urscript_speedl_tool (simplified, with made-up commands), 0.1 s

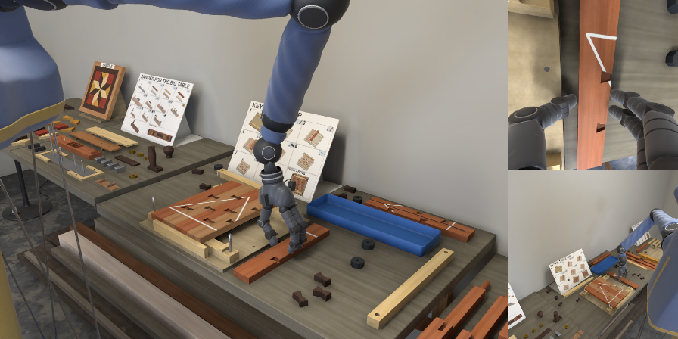R 68 688 1168, 16 98 -15, 69 -22 -69, 56, tips 0 -40 176, 15 39 178, -15 39 178. Base. Camera 724, -1 37 93, 100 2 0

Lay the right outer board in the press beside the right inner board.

speedl(in_tool([-0.005, -0.007, 0.016, 0.00, 0.00, 0.00]), a=5)
rq_move(169)
set_thumb([0.000, 0.036, -0.001])
set_index([0.000, -0.045, 0.000])
set_middle([0.000, -0.045, 0.000])
set_base([0.000, 0.000, 0.00])
